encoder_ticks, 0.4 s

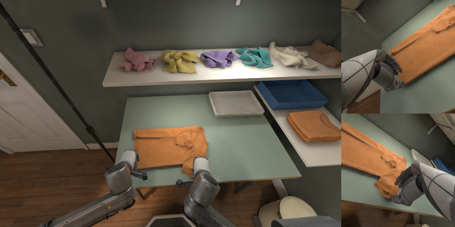R joints -13 19 -52 121 -35 -81 67, 367 -139 858, 6 -2 -100, 96 -27 6, 30, tips 15 27 134, 25 74 135, 7 74 135, -11 74 131. L joints 3 36 -61 118 -20 -73 75, 427 154 845, 8 0 -100, -100 -4 -8, 24, tips 15 -30 134, 25 -71 135, 7 -71 135, -11 -71 131. Torso joints 880. Base. Camera 129 -4 1575, 65 -4 -76, -6 -100 0
1899,2268,1460,3422,1649,1130,2808,30,15,27,134,25,74,135,7,74,135,-11,74,131,2086,2459,1354,3394,1817,1218,2900,24,15,-30,134,25,-71,135,7,-71,135,-11,-71,131,880,0,0,2048

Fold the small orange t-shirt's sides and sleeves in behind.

1889,2254,1460,3417,1636,1115,2817,30,15,28,134,25,73,136,7,74,135,-11,74,131,2080,2458,1351,3400,1829,1208,2893,24,15,-30,134,25,-71,135,7,-71,135,-11,-70,132,880,0,0,2048
